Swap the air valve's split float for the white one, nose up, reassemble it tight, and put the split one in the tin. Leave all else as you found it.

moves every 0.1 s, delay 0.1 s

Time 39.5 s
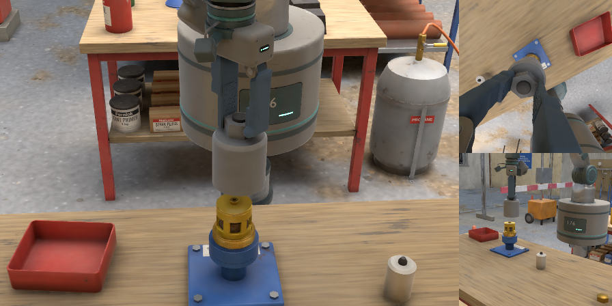C532 R501608448499600500432500573039e509497530

R531506527499525499500
R529507525500523499500
R526506522500520499500
R524507519500518499500
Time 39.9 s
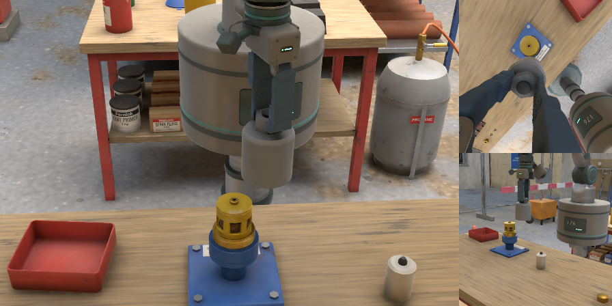C532 R514612459500600500463500593039e514493536

R523509518500518500500
R522513518500518500500
R522518518499517499500
R520526517499516499500
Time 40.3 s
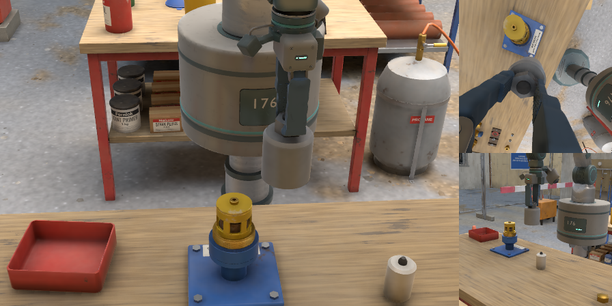C532 R523619466499600500489499599039e518492538

R518534516500514500500
R513540511500510500500
R508541507500506500500
R502541504
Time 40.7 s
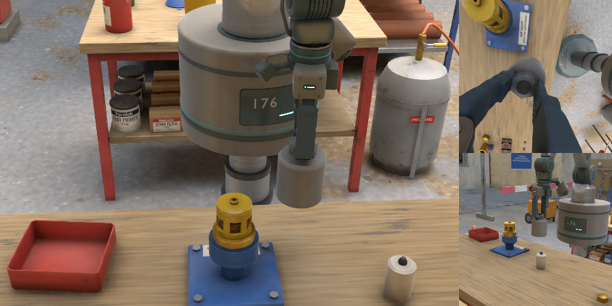C532 R531635472500600500510500600039e522496531

R500538502
R500530501
R500521501
R500509502
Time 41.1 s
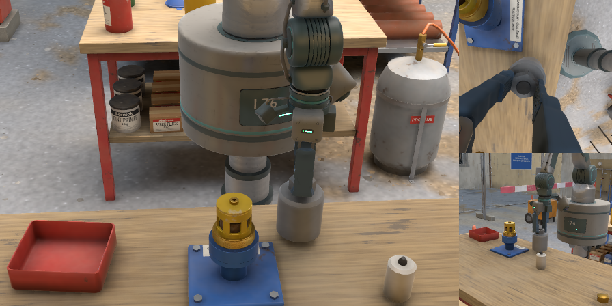C532 R532653473500600501512499599039e525506519

hold
R500496501499500500500
hold
hold
R500497501
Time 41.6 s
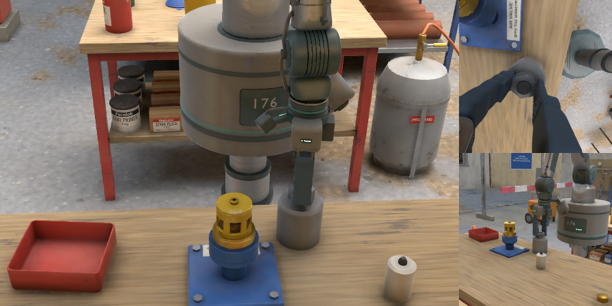C532 R532656473500600500512500599039e525508517

R500498501
hold
hold
R500496501
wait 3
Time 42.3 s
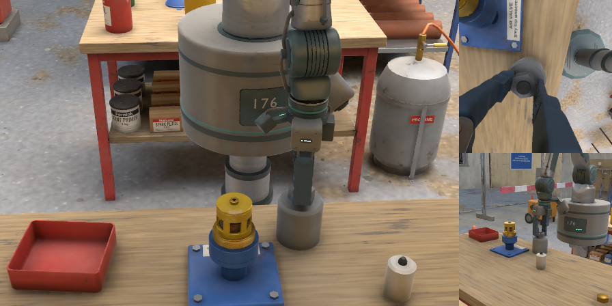C532 R532656473500600500512500599039e525508517

R500495501
hold
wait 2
R500499501499500500517
hold
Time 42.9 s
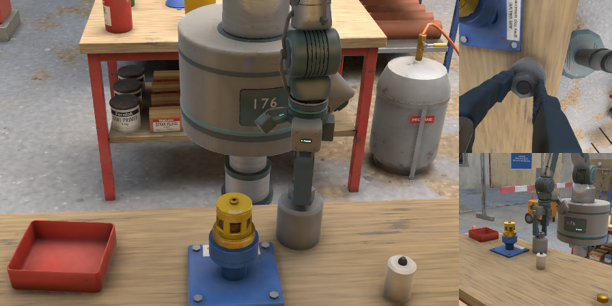C532 R532656473500600500512500599039e525508517

R500499501500500500500
hold
R500496501
R500486502
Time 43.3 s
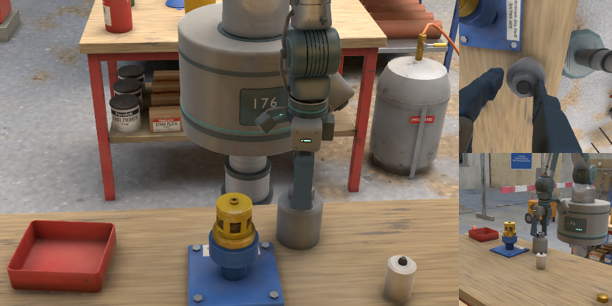C532 R532656473500600500512500599056e525508517

R500474503499501500522
R497465501498503499500
R494465498498507497500
R490475493496511494500
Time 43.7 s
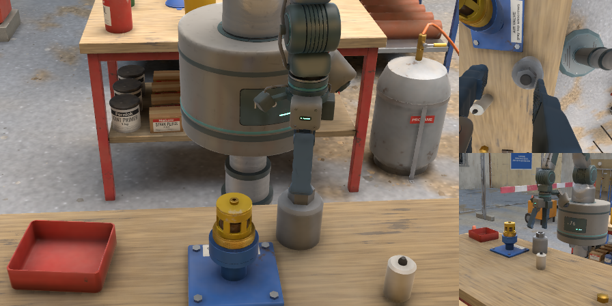C532 R531645473502600498515502599078e523502524

R487486490495513492500
R486492489495514492500
R486494489495515492500
R487495490494515492500
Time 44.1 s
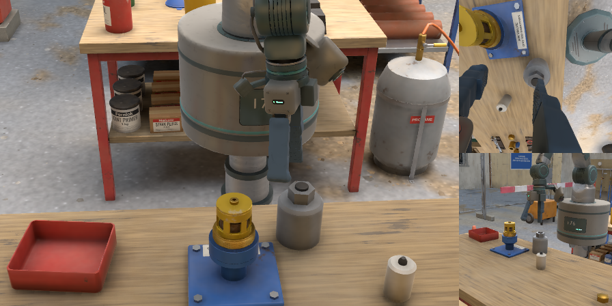C532 R526639469512599490535505594078e517498529

R486495490494514492500
R486495489494514493500
R485494488494514493500
R485494489494515492500
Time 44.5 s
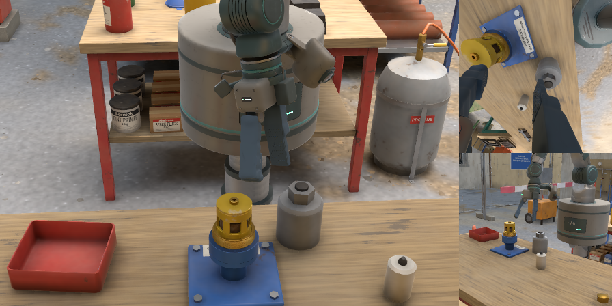C532 R520637463520596479554507584078e511497529

R485493489494515492500
R486493489494514492500
R486494488494514492500
R485494488495515492500
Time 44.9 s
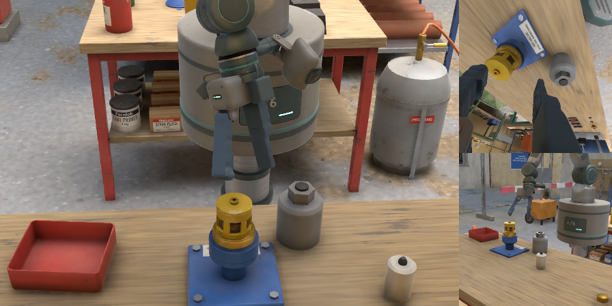C532 R514635458526590466572505570078e506497530

R485493488495515492500
R485493489494513493500
R488494491495511495500
R494496495497507497500
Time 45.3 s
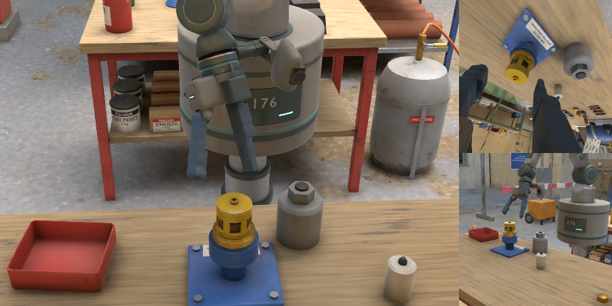C532 R507633452528584454584501553078e501498530

R498497499
R500498501
hold
R502501500500500500492
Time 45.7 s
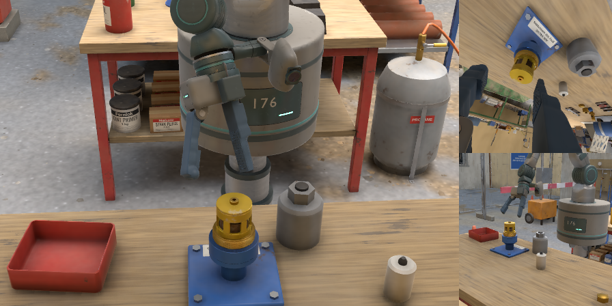C532 R506632451528583452587500550078e500498530

R504509495
R507517490
R509522486
R509522486
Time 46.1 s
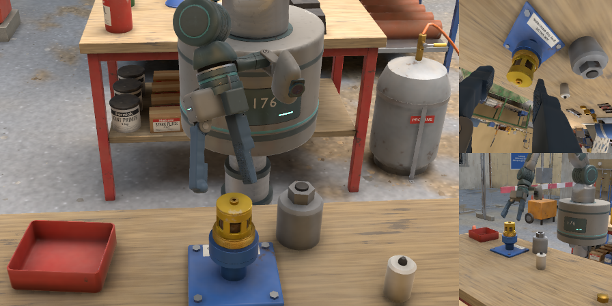C532 R508637448528583452587500550070e500501526

R508520488
R506515491
R502508494
R498501497
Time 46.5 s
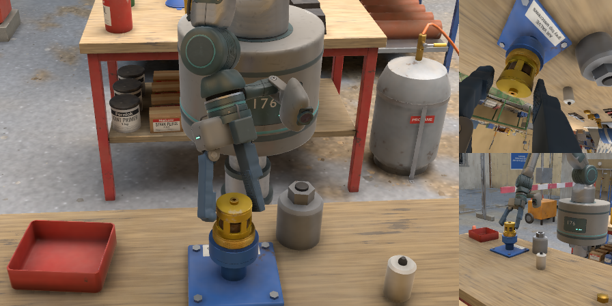C532 R511646442528583452587500550070e501508517

hold
hold
R501498501500500500480
hold
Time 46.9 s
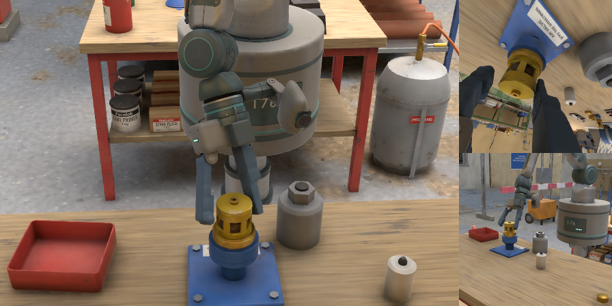C532 R510646442528583452587500550070e500509517

hold
hold
hold
hold
R500488502500500500494
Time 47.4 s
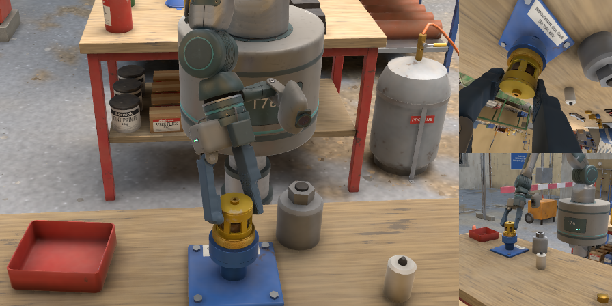C532 R510646441528583452587500550056e500509517

R500476501
R501468501
R499468500
R489474495499499500500
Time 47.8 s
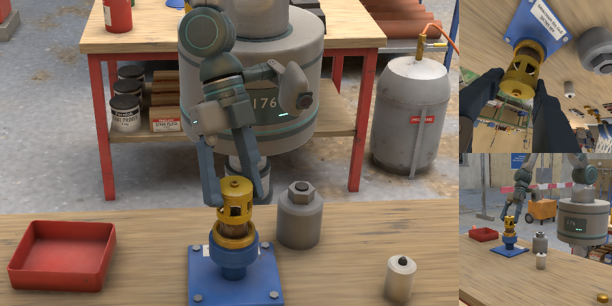C532 R510636442528583452587500550055e501504522

R477484489
R466500484500498500500
R460513482500498500500
R458520481
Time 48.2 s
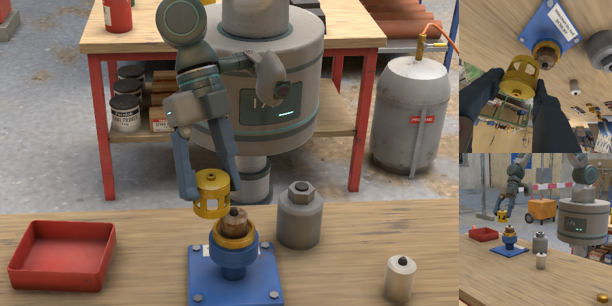C532 R499632436529583453585500552055e497503524

R459522482499499500500
R462525484499498501500
R466529485499498501500
R473535488
